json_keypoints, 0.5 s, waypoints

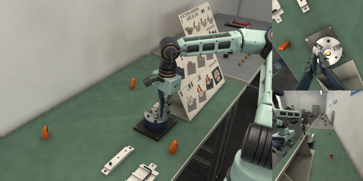R 412 -104 935, 1 1 -100, 98 -20 0, 8. Base. Camera -5 614 1573, 51 -67 -54, -79 -61 0
{"arm": {"points": [411.4, -105.6, 1054.8, 398.4, -101.3, 934.8, 425.9, -107.0, 934.9]}, "base": [0.0, 0.0, 0.000]}

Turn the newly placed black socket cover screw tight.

{"arm": {"points": [411.0, -105.2, 1053.8, 409.1, -94.7, 933.8, 413.3, -114.3, 933.7]}, "base": [0.0, -0.1, 0.000]}
